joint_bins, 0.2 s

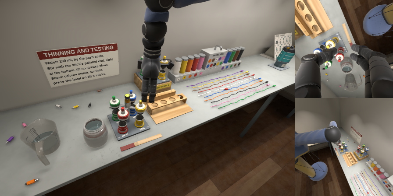R joints 120 54 -122 125 -74 8 24, 622 -324 307, 2 -1 -100, -70 72 -2, 40, tips 0 -32 177, 15 31 178, -15 31 178. Torso joints 832. Base. Camera 280 45 695, 53 -57 -63, -69 -72 7

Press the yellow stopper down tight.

129 128 127 128 129 128 128 68 128 128 128 128 128 128 128 128 128 129 128 128 128
